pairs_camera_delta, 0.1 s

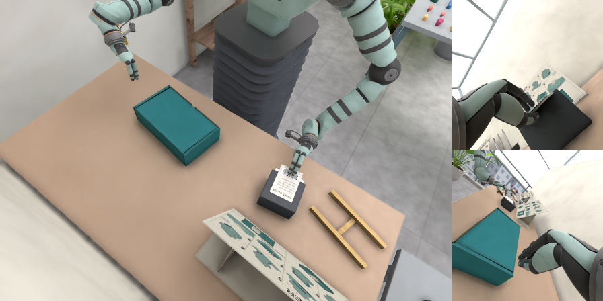R -323 -261 910, 7 69 72, 51 59 -62, 0, tips 12 34 104, 18 42 105, 3 41 105. L 220 70 869, -43 90 1, 18 7 98, 12, tips 13 -27 104, 17 -51 106, 3 -51 106. Base. Camera 1645, 6 -51 -86

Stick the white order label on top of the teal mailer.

R: position x=+0 y=+0 z=+0 thumb thumb_x=+1 thumb_y=+4 thumb_z=+0 index index_x=+0 index_y=-2 index_z=-1 middle middle_x=+0 middle_y=+0 middle_z=+0 | L: grip=-9 thumb thumb_x=+0 thumb_y=-4 thumb_z=+0 index index_x=+0 index_y=+6 index_z=+0 middle middle_x=+0 middle_y=+6 middle_z=+0 | base forward=+0 left=+0 turn_left=+0.0
